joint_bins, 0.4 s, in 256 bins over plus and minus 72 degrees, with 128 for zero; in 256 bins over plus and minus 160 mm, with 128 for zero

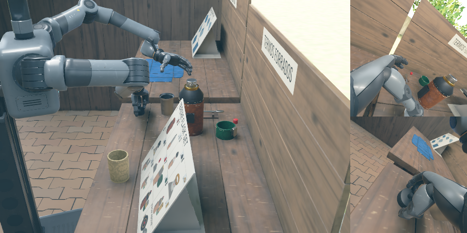R joints 85 25 -103 101 44 -35 61, 469 178 20, 0 -1 -100, 50 86 -1, 64, tips 17 6 124, 27 87 125, 6 87 124, -13 40 67. L joints 94 67 -118 71 -148 -44 -35, 661 190 192, -10 -92 -37, -99 11 0, 96, tips 17 21 117, 30 -114 118, 6 -115 120, -19 -114 117. Torso joints 584. Base. Camera 176 -1299 750, 27 85 -46, 95 -31 -1

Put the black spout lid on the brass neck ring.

127 128 128 128 127 128 128 166 128 130 128 128 126 128 128 126 128 128 128 128 128 128 128 128 128 128 128 254 128 128 128 128 128 128 128 128 128 128 128 128 128 128 128 128
